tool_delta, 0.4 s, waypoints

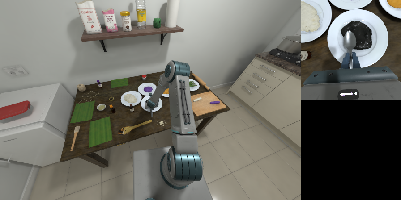R -1 789 601, -8 88 47, 98 -1 18, 9. Base. Camera 839, 0 75 66, 100 0 0

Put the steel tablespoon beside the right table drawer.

R504512478500500499491 B500500500
